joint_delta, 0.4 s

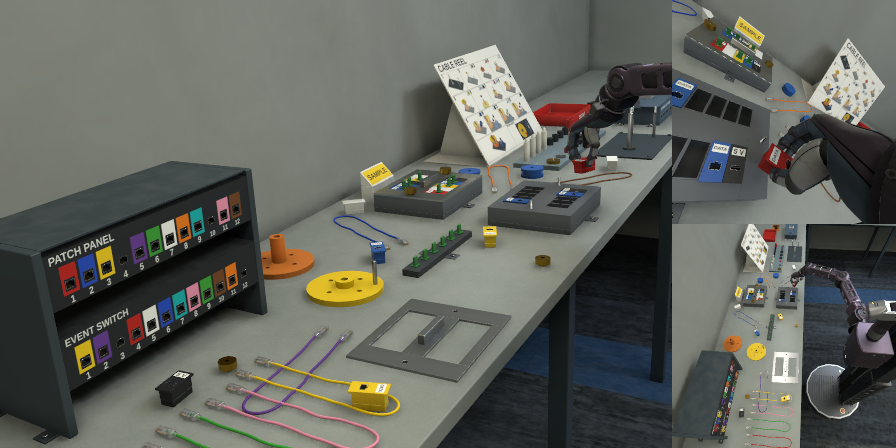R joints 105 81 -115 56 98 -46 0, 456 -636 98, 0 1 -100, 90 -44 0, 15, tips 11 25 103, 20 53 105, 5 54 104, -8 36 47, -18 35 42. Torso joints 639. Base. Camera -45 953 529, 56 -77 -32, -82 -57 -8

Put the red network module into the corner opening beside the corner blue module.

R499499500498503500497485t503523491i497487495m500488495r500500500l500500500 B527567446
